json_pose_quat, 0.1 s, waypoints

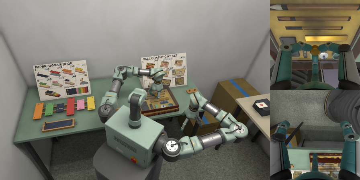R 402 -203 109, 0 0 -100, -32 95 0, 142, tips 0 -82 147, 71 41 147, -71 41 147. L 534 129 80, 0 0 -100, 98 -21 0, 20, tips 0 18 132, 16 -9 132, -15 -8 132. Base. Camera -493 -338 1159, 62 41 -67, 56 -83 1
{"right": {"position": [0.402, -0.203, 0.109], "rotation": [0.000, 0.163, -0.987, 0.001], "gripper": 0.142, "thumb": [0.000, -0.082, 0.147], "index": [0.071, 0.041, 0.147], "middle": [-0.071, 0.041, 0.147]}, "left": {"position": [0.534, 0.129, 0.080], "rotation": [0.001, -0.777, -0.630, 0.002], "gripper": 0.020, "thumb": [0.000, 0.018, 0.132], "index": [0.016, -0.009, 0.132], "middle": [-0.015, -0.008, 0.132]}, "base": [0.000, 0.000, 0.000]}

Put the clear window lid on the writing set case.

{"right": {"rotation": [0.001, 0.156, -0.988, 0.000]}, "left": {"position": [0.533, 0.130, 0.077], "rotation": [0.000, -0.777, -0.630, 0.002], "gripper": 0.006, "thumb": [0.000, 0.012, 0.128], "index": [0.005, -0.001, 0.123], "middle": [-0.006, -0.001, 0.126]}, "base": [0.000, 0.001, -0.001]}
